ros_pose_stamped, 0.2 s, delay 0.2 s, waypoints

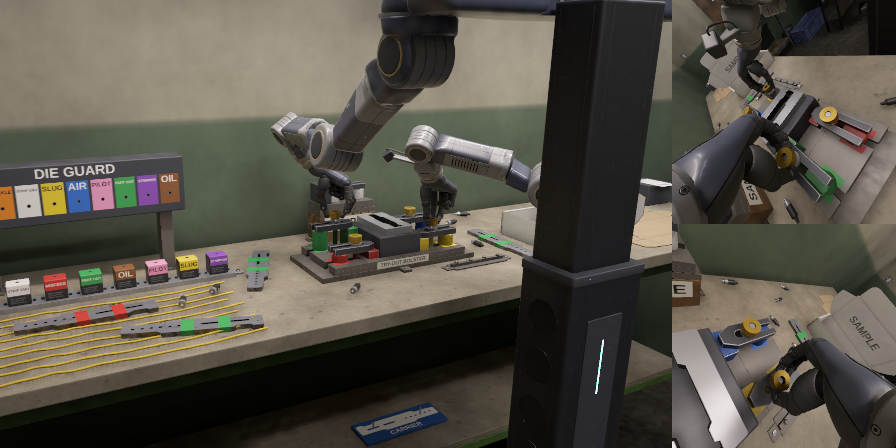R 456 -117 106, 0 0 -100, 49 -87 0, 24, tips 16 27 124, 24 66 126, 7 66 125, -10 43 56, -22 42 51. L 561 109 125, 0 0 -100, 40 92 0, 23, tips 15 -27 124, 24 -65 125, 6 -67 125, -10 -43 56, -22 -42 51. Base. Camera -778 804 518, 85 -45 -27, -46 -89 1
right_pose: {position: {x: 0.4559, y: -0.1170, z: 0.1058}, orientation: {x: -0.967, y: -0.253, z: 0.000, w: 0.002}}
right_gripper: {position: 0.0237}
right_thumb: {thumb_x: 0.0156, thumb_y: 0.0273, thumb_z: 0.1244}
right_index: {index_x: 0.0242, index_y: 0.0663, index_z: 0.1258}
right_middle: {middle_x: 0.0066, middle_y: 0.0657, middle_z: 0.1251}
right_ring: {ring_x: -0.0101, ring_y: 0.0433, ring_z: 0.0556}
right_little: {little_x: -0.0220, little_y: 0.0420, little_z: 0.0506}
left_pose: {position: {x: 0.5608, y: 0.1088, z: 0.1252}, orientation: {x: -0.206, y: -0.979, z: 0.001, w: 0.002}}
left_gripper: {position: 0.0233}
left_thumb: {thumb_x: 0.0150, thumb_y: -0.0274, thumb_z: 0.1242}
left_index: {index_x: 0.0240, index_y: -0.0648, index_z: 0.1248}
left_middle: {middle_x: 0.0061, middle_y: -0.0666, middle_z: 0.1252}
left_ring: {ring_x: -0.0101, ring_y: -0.0433, ring_z: 0.0555}
left_little: {little_x: -0.0220, little_y: -0.0421, little_z: 0.0507}
base: {forward: 0.0000, left: 0.0000, turn_left: 0.000}

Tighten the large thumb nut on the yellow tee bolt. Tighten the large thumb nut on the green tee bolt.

right_pose: {position: {x: 0.4560, y: -0.1172, z: 0.1070}, orientation: {x: -0.907, y: -0.421, z: 0.001, w: 0.002}}
right_gripper: {position: 0.0331}
right_thumb: {thumb_x: 0.0154, thumb_y: 0.0224, thumb_z: 0.1246}
right_index: {index_x: 0.0243, index_y: 0.0717, index_z: 0.1259}
right_middle: {middle_x: 0.0066, middle_y: 0.0712, middle_z: 0.1253}
right_ring: {ring_x: -0.0104, ring_y: 0.0427, ring_z: 0.0557}
right_little: {little_x: -0.0212, little_y: 0.0412, little_z: 0.0514}
left_pose: {position: {x: 0.5603, y: 0.1080, z: 0.1253}, orientation: {x: -0.029, y: -1.000, z: 0.002, w: 0.003}}
left_gripper: {position: 0.0323}
left_thumb: {thumb_x: 0.0153, thumb_y: -0.0225, thumb_z: 0.1245}
left_index: {index_x: 0.0241, index_y: -0.0698, index_z: 0.1248}
left_middle: {middle_x: 0.0061, middle_y: -0.0719, middle_z: 0.1254}
left_ring: {ring_x: -0.0102, ring_y: -0.0436, ring_z: 0.0553}
left_little: {little_x: -0.0211, little_y: -0.0410, little_z: 0.0520}
base: {forward: 0.0001, left: 0.0002, turn_left: 0.000}
